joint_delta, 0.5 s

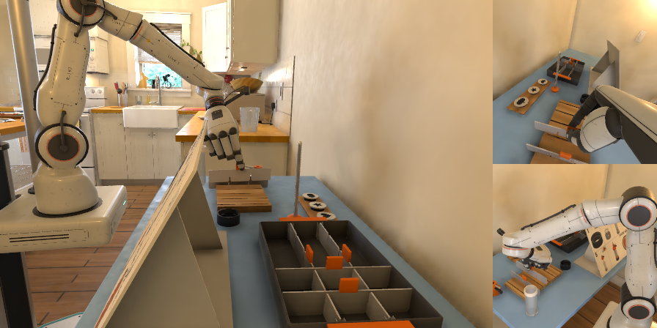R joints -22 6 116 -67 85 125, 551 21 103, 33 -6 -94, -20 -98 -1, 0, tips 22 54 176, 24 75 178, 9 62 93, -14 58 83, -30 58 75. Torso joints 432. Camera 372 -891 332, 21 95 -24, 98 -21 2

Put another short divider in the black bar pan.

R565435425472592321501t502517494i502482493m500502496r500502497l500502497
